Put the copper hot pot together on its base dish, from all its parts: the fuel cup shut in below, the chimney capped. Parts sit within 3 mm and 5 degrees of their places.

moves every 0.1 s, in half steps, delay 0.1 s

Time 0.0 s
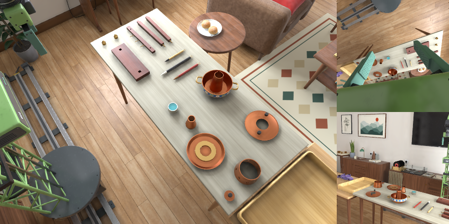C562 R395639387500600500449500586104e332486350

hold
B500499495
B500498483
B500497468
B500495453
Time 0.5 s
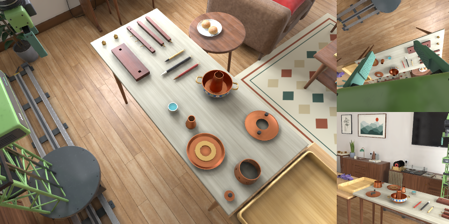C562 R397639383500600500451500587104e333486349

B500493441
B501492433
B502492430
B501493431
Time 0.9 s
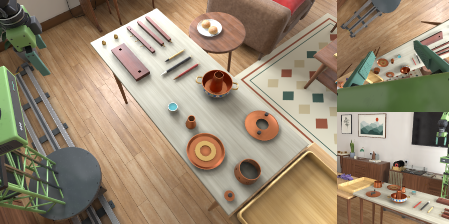C562 R406639365500600500468500595104e336486343

B501494437
B502495446
B502495459
B501497474
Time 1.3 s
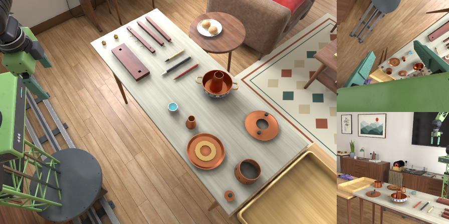C562 R412639346500600500486500599104e339486336

hold
hold
hold
hold
